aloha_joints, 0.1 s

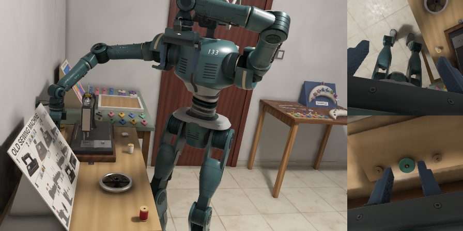R joints 65 72 -101 68 -83 54 -135, 397 -555 43, 0 1 -100, -77 -64 -1, 40. L joints 126 20 -97 89 -56 96 -111, 414 44 486, 0 0 -100, 0 -100 0, 110. Torso joints 451. Base. Camera 1323 478 641, -86 -40 -32, -46 88 13
[2.207, 0.345, -1.701, 1.555, -0.976, 1.675, -1.940, 1.00, 1.126, 1.253, -1.759, 1.192, -1.455, 0.951, -2.354, 0.36, 0.451, 0.000, 0.000, 0.000]

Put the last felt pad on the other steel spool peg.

[2.207, 0.345, -1.701, 1.554, -0.976, 1.675, -1.940, 1.00, 1.099, 1.236, -1.761, 1.166, -1.441, 0.925, -2.368, 0.36, 0.451, 0.000, 0.000, 0.000]
